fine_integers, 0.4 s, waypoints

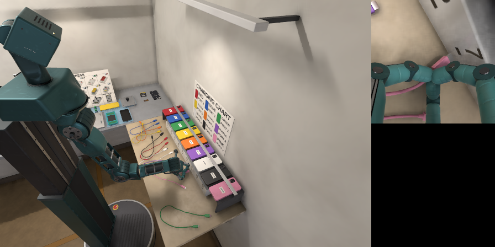R 499 121 31, 50 20 -84, 71 -65 27, 0, tips 0 -9 138, 5 3 136, -8 5 138. Base. Camera 445 -524 1016, 5 74 -67, 100 -4 3
49936,12121,3102,26805,13046,8689,0,0,-910,13762,525,303,13575,-809,467,13782,0,0,0

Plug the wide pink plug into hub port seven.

50344,12304,3302,25936,13782,9940,0,0,389,12756,-877,-498,12359,886,-530,12279,2,-2,2
